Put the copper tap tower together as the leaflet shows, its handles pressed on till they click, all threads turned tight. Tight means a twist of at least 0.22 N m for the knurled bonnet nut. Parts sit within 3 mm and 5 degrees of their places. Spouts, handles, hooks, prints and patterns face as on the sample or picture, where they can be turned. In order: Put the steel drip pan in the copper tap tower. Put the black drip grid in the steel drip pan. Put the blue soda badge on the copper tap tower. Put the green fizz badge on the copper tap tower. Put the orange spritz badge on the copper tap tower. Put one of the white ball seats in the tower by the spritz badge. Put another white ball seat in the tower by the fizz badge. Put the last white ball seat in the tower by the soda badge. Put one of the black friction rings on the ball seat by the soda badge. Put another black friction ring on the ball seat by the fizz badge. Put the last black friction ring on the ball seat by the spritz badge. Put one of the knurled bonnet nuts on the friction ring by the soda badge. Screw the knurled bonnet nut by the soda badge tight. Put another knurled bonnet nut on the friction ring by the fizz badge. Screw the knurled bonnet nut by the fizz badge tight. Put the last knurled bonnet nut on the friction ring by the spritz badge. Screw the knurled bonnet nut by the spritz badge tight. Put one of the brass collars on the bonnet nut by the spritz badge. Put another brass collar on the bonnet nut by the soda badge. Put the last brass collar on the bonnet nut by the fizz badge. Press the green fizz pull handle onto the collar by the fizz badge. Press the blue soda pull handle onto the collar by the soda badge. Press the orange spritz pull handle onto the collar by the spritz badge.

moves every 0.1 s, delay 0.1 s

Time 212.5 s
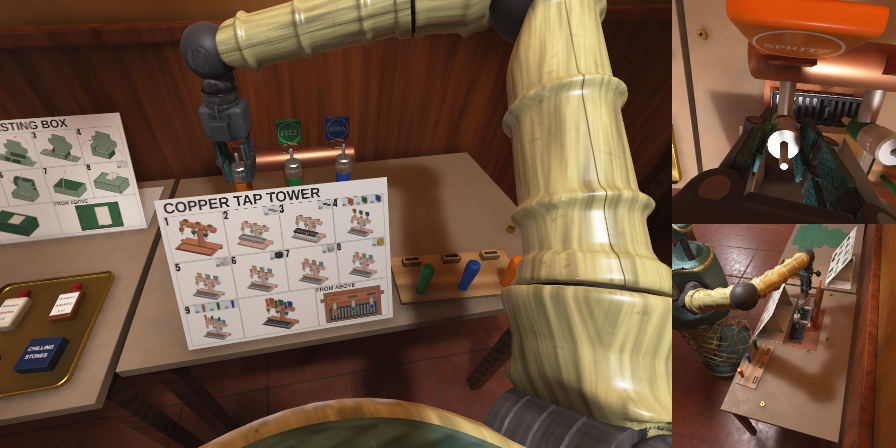C545 R445596388500600500600500498033e562515367

hold
R500501500500522500500
R500501500500545500500e494484491
R500501500500553500500
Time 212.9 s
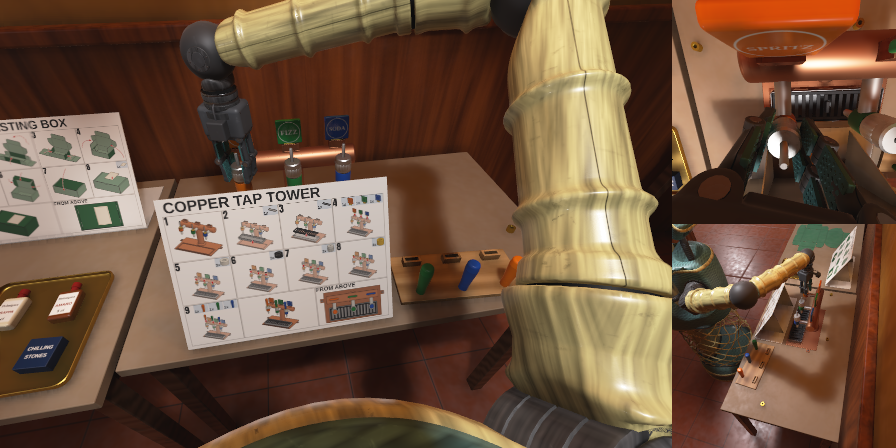C544 R445596388500600500594500466033e561511365

R500501500500554500500e492480488
R500501500500554500500
R500501500500553500500e490478486
R500501500500553500500
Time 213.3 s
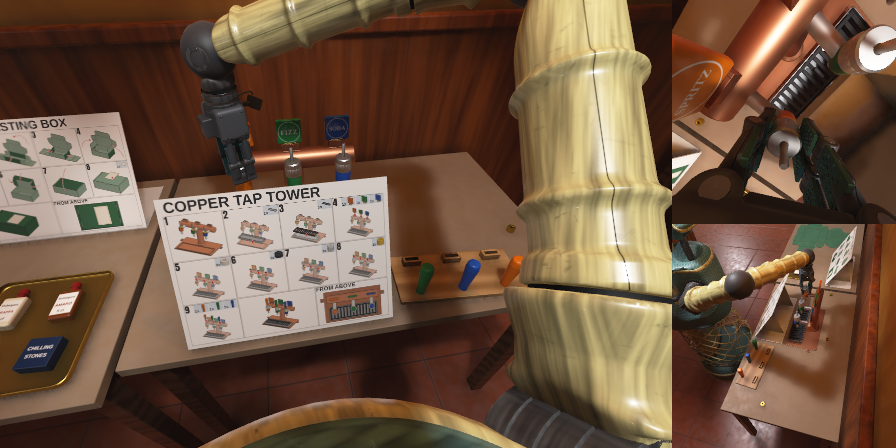C545 R445596388500600499541500409033e557502360

R500501500500553500500e488478484
R500501500500553500500
R500501500500554500500e485477482
R500501500500554499500
